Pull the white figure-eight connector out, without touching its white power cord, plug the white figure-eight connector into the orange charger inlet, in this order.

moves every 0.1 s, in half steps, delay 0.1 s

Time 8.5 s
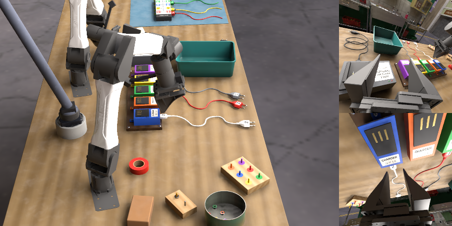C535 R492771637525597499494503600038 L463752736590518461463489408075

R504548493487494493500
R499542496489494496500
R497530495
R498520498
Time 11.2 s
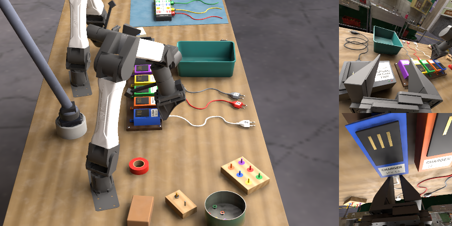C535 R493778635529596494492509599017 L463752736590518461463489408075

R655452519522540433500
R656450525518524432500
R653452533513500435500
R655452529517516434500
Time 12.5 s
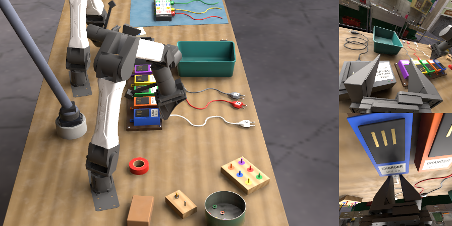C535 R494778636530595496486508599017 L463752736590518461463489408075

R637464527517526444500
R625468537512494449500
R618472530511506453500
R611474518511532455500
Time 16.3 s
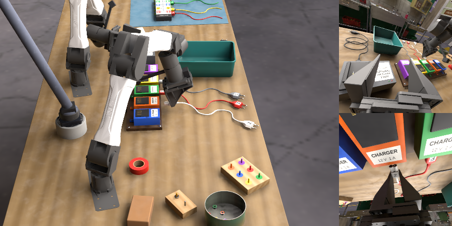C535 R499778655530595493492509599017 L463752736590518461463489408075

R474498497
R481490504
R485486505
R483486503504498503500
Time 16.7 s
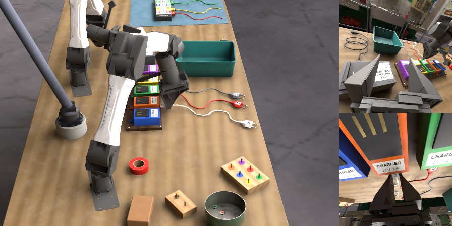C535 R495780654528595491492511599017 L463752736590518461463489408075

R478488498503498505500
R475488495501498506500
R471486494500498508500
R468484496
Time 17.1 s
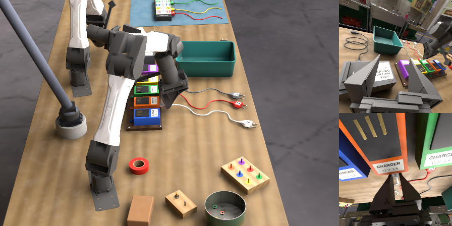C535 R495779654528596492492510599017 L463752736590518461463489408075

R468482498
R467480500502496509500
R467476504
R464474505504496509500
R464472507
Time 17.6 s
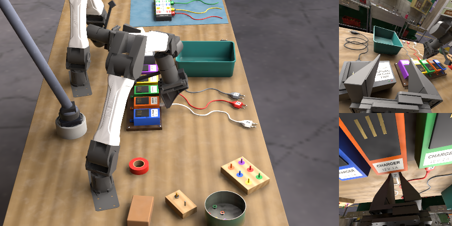C535 R495779654528596493492510599017 L463752736590518461463489408075

hold
hold
R464474507
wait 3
R466488497500494510500
R468496487496492509500
R467496483494492509500
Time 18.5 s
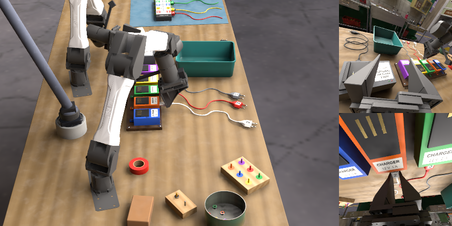C535 R495778654529596493492510599017 L463752736590518461463489408075

R467494481
R467494481
R467494481494496511500
R465494481
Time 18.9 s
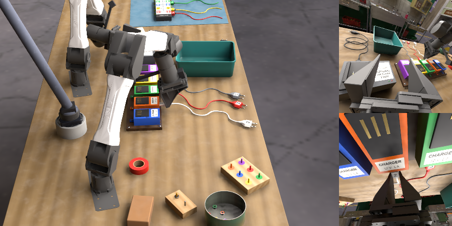C535 R495778654529595493491510599017 L463752736590518461463489408075

R465494483493494513500
R465494483
hold
hold
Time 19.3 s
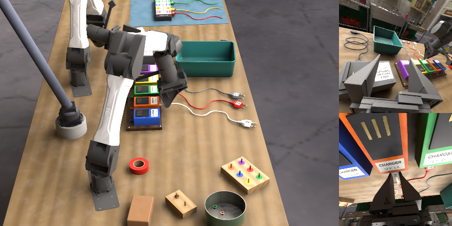C535 R494778654528596494490510599017 L463752736590518461463489408075

R411500478488492530500
R355504471484490550500
R314500459478488567500
R290494450474486576500
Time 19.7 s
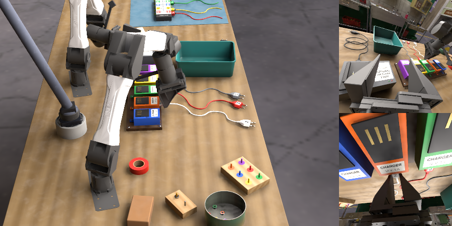C535 R492778653526596493491510599017 L463752736590518461462489408075

R284494447474488576500
R279492443470492578500
R239484429463490595500
R198472417457484614500
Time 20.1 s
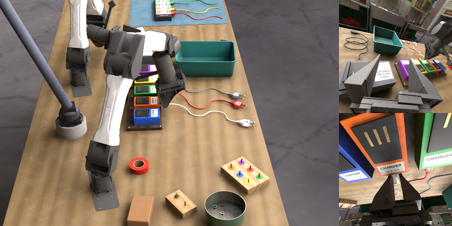C535 R491778653526596492493510599017 L463752736590518461463489408075

R188472419460474618500
R200476430467466616500
R265488453474468589500
R340500476484478558500
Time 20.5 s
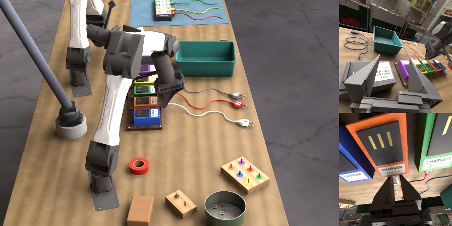C535 R490778653525597493489510599017 L463752736590518461463489408075

R414500493493488527500
R481496502498498500500
R517492507502506490500
R536488505505510487500
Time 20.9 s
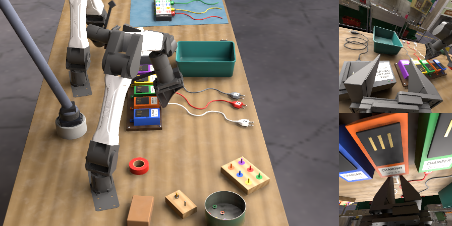C535 R492778654531595493490510599017 L463752736590518461462489408075

R518492504503506496500
R496494501501502504500
R492496500501502506500
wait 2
R500494502503502505523
R504496501503502507500
R504496501
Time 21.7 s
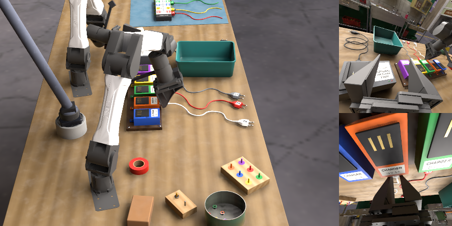C535 R492778654531595493491510599027 L463752736590518461463489408075

R505494503
R505488503504500503500
R508480502
R506466501
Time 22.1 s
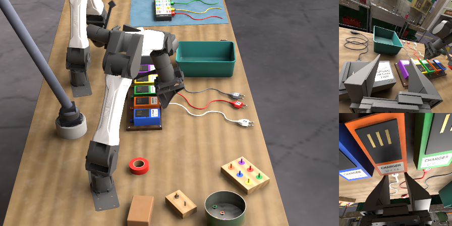C535 R493777654529595494492509599040 L463752736590518461463489408075

R506450501
R506432501
R504418501
R495414503502500500500
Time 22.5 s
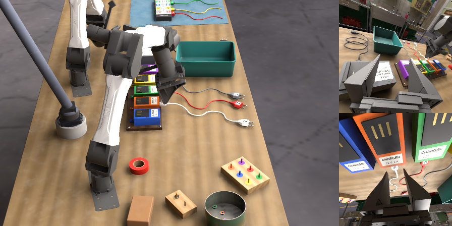C535 R494771654528596493492509599040 L463752736590518461463489408075

R487420502
R488442500
R487462502
R489478504500500500500
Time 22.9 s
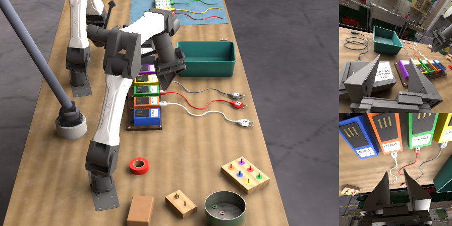C535 R493758654529596494492509599040 L463752736590518461463489408075

hold
hold
hold
hold
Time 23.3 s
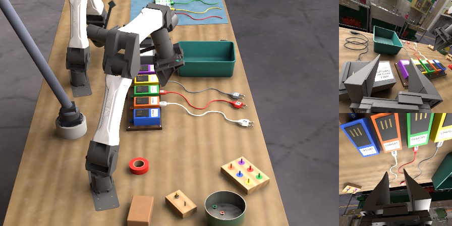C535 R492754654529596494492509599040 L463752736590518461463489408075

hold
hold
hold
hold
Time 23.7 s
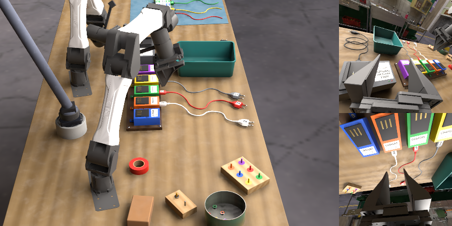C535 R492754654529596494492509599040 L463752736590518461463489408075

hold
hold
hold
hold
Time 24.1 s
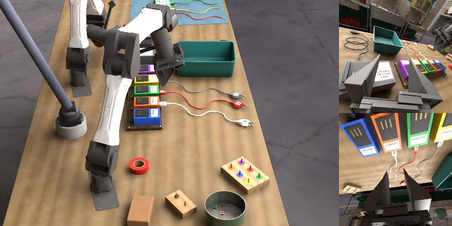C535 R492754654529596494492509599040 L463752736590518461463489408075

done
